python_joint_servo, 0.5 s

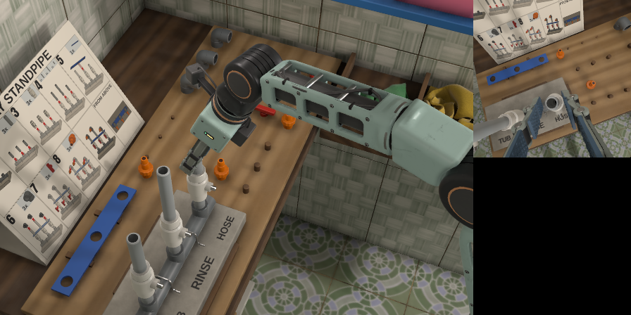R joints -13 13 -13 89 8 55 -12, 606 38 255, 40 6 -92, 17 -99 1, 38. Torso joints 212. Base. Camera 83 552 1156, 40 -48 -78, -77 -64 0
arm.servo_j([-0.223, 0.235, -0.220, 1.546, 0.131, 0.957, -0.208])
arm.gripper.move(0.038)
torso.move(0.212)
base.move(0.000, 0.000, 0.000)

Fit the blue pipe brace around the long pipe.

arm.servo_j([-0.221, 0.229, -0.220, 1.465, 0.123, 1.043, -0.197])
